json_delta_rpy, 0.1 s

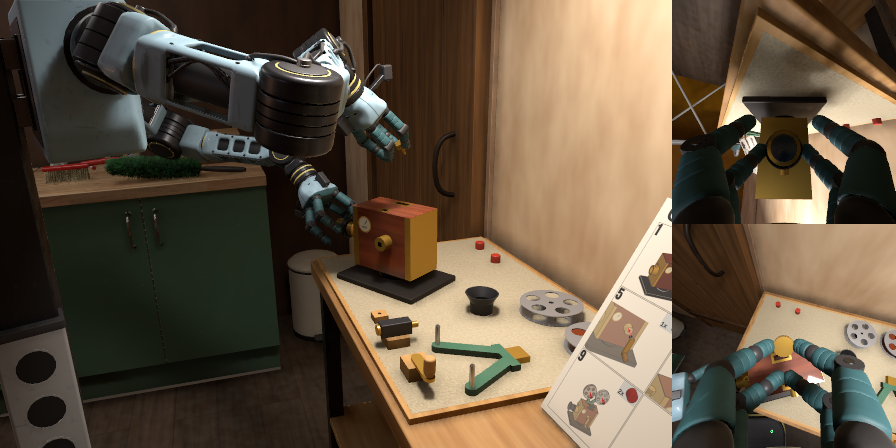R 522 -218 271, 64 0 -76, 0 -100 0, 17, tips 19 -17 131, 19 16 131, -19 6 127, -19 -6 127. L 492 -82 86, 17 -75 -64, 98 22 0, 57, tips 19 37 131, 19 -37 131, -19 -26 132, -19 26 132. Base. Camera -81 -1028 456, 48 82 -31, 85 -52 -5

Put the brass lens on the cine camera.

{"right": {"grip": 0.01}, "left": {"position": {"x": 0.6, "y": -2.6, "z": -0.1}}}
